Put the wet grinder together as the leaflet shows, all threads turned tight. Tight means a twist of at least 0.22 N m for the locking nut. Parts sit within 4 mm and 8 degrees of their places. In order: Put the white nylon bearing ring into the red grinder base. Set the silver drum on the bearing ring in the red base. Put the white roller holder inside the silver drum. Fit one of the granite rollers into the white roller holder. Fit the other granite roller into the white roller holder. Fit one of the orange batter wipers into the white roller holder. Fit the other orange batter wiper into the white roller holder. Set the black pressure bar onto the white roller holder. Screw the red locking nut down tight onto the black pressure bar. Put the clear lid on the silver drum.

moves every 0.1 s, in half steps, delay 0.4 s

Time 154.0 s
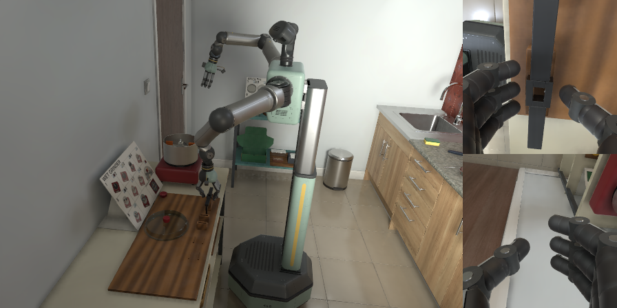C525 R466627803472596496512499401019t500481645i523517647m500518647r477517646e558559821 L483723621506600500401506511038t500529645i523473646m500473647r477473647e497604567

Lt500501499i500505500m500500499r500505499
Lt500493497i500503499m500506498
Lt500480492i500508497m500512496r500508497
Lt500469485i500513494m500518493r500513494
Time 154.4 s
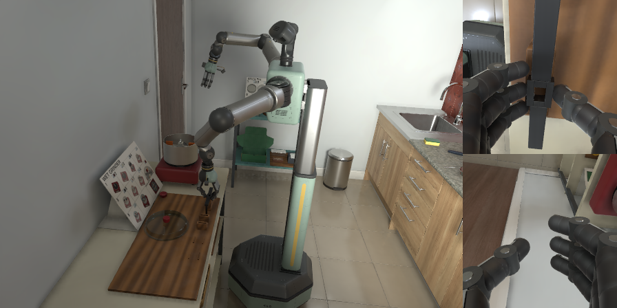C525 R466627803472596496512499401019t500481645i523517647m500518647r477517646e558559821 L483723621506600500401506511022t500520645i523482646m500481647r477483647e497604567

Lt500468483i500515493m500519492r500516493
Li500516493m500520492
Lt500470484
hold
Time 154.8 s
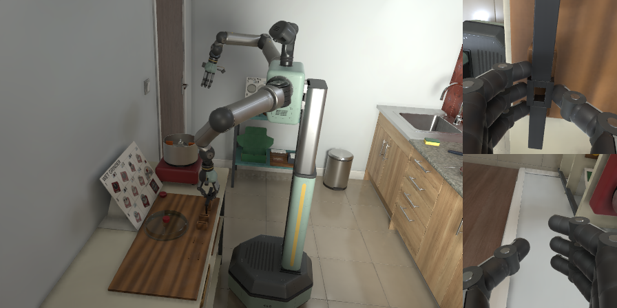C525 R466627803472596496512499401019t500481645i523517647m500518647r477517646e558559821 L483723621506600500401506511020t500519645i523484647m500481647r477485647e497604567

hold
hold
hold
L502498501
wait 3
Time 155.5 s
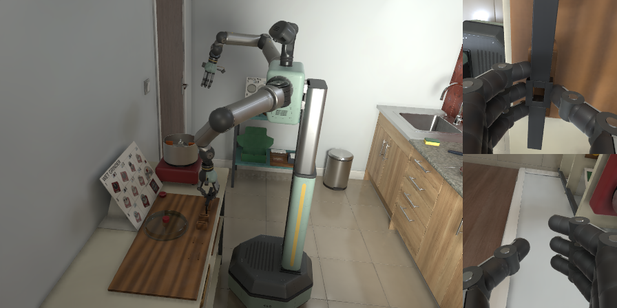C525 R466627803472596496512499401019t500481645i523517647m500518647r477517646e558559821 L483723621506600500401506511019t500518644i523485646m500481647r477485646e497604567

L502470501
L501438503
L498416508e506456487
L493408517
L481408542
L467414565
L457416583
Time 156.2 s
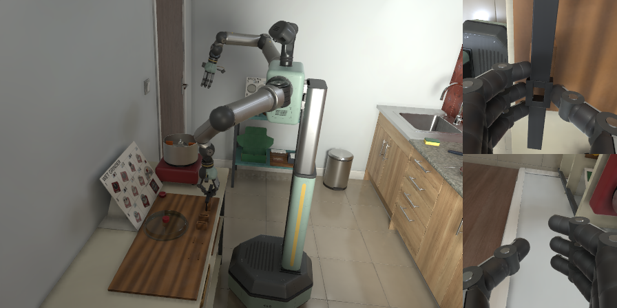C525 R466627803472596496512499401019t500481645i523517647m500518647r477517646e558559821 L483717622506600500401506511019t500518644i523485646m500481647r477485646e498601565

L453420590
L455424591e446440586
L457424589e453432590
L455424591e461426597
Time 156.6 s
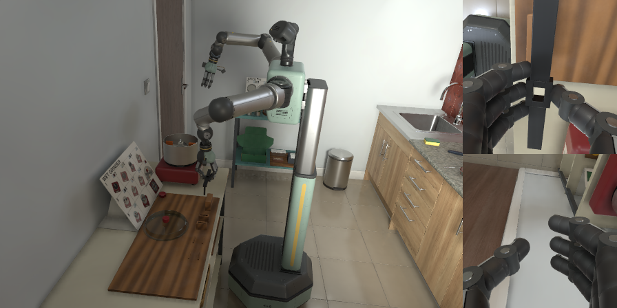C525 R466627802472596496512499401019t500481645i523517647m500518647r477517646e558559821 L479698630505600500401505511019t500518644i523485646m500481647r477485646e495592568

L454428593e468438595
L451436596e473454600
L447446603e477464608
L444458606e483464622
